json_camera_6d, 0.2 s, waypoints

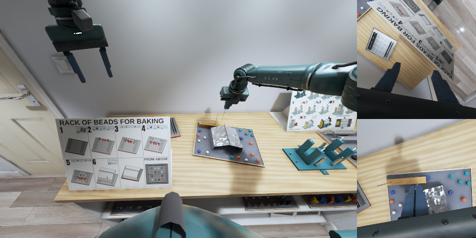R 251 -65 666, 0 50 86, 100 5 -3, 1. L -244 -130 380, 0 76 65, -85 34 -40, 63. Base. Camera 573, 0 -76 -65
{"right": {"position": [0.251, -0.065, 0.666], "rotation": [0.056, -0.862, 0.503, 0.998, 0.047, -0.031], "gripper": 0.001}, "left": {"position": [-0.244, -0.130, 0.380], "rotation": [0.524, 0.556, -0.645, -0.852, 0.343, -0.396], "gripper": 0.063}, "base": [0.000, 0.000, 0.000]}

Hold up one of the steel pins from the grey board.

{"right": {"position": [0.231, -0.071, 0.652], "rotation": [0.096, -0.846, 0.525, 0.988, 0.145, 0.053], "gripper": 0.000}, "left": {"position": [-0.240, -0.129, 0.385], "rotation": [0.644, 0.496, -0.583, -0.765, 0.427, -0.482], "gripper": 0.023}, "base": [0.000, 0.001, 0.000]}
